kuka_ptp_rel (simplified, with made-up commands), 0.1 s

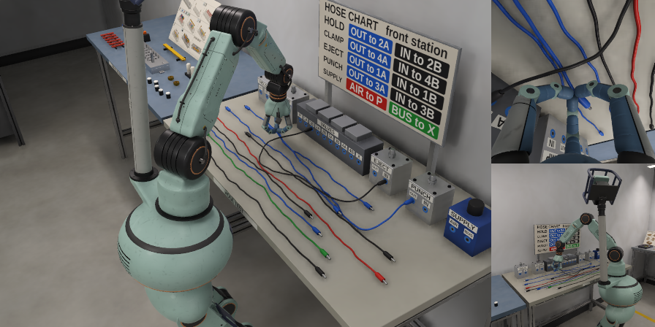R joints -28 31 103 6 36 -98, 433 269 44, 1 14 -99, -51 85 12, 2, tips 0 -8 133, 10 5 135, -6 2 134. Torso joints 291. Base. Camera -385 -1133 1004, 36 75 -56, 88 -48 -7

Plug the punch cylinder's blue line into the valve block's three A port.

GRIP(0.0)
